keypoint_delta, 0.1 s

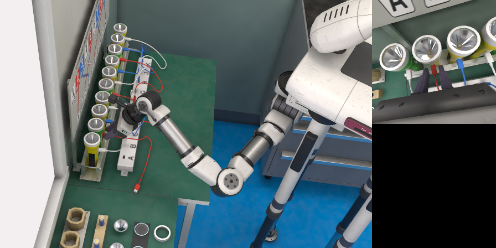R -108 1375 1136, -58 81 5, 8 0 100, 24. Base. Camera 2285, 9 75 66, 99 -12 0

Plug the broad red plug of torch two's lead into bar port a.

R515482497506502487501501499
